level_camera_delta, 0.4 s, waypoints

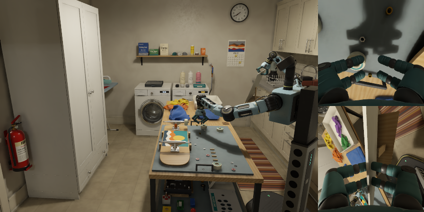R 980 327 2290, -37 90 23, 76 44 -48, 0, tips 19 -7 107, 19 5 107, -19 6 108, -19 -7 108. L 341 678 1888, -1 100 0, -98 -1 -18, 24, tips 19 20 109, 19 -20 109, -19 -20 109, -19 20 109. Base. Camera 738, 0 26 96, 100 1 0

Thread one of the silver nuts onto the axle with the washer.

R500499500500500500500t500510490i500487489m500486489r500517481 L496502489500445500501t500501500i500500500m500499500r500501500 B500500499
